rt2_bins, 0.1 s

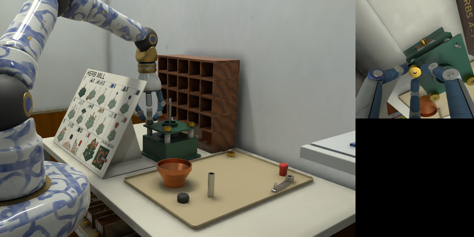R 538 251 949, 3 -3 -100, 51 -86 4, 28, tips 0 -22 146, 19 11 146, -19 11 146. Base. Camera -52 -717 1219, 57 79 -23, 81 -59 1

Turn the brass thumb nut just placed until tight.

0 128 129 126 128 129 166 202 128 128 128 128 128 128 128 128 128 128 128 128
